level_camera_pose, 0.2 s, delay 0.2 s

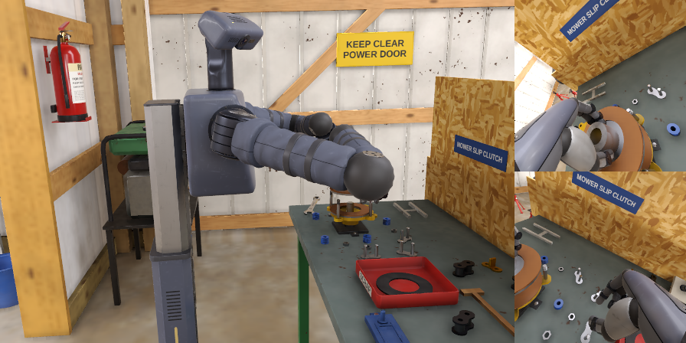R 309 386 1206, -6 97 25, 100 4 7, 10, tips 15 29 125, 16 64 125, 6 44 75, -10 40 66, -21 39 59. L 291 387 1400, 0 100 3, -93 1 -37, 38, tips 15 -21 124, 24 -73 125, 7 -74 126, -10 -43 56, -22 -42 51. Base. Camera 553, -1 24 97, 100 3 0
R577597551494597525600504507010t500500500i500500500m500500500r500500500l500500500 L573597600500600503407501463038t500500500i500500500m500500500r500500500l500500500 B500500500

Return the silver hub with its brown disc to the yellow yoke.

R577596551495597525600504507010i500501500 L573598601499600504407501463022t503472491i498515496m500516494r500501500
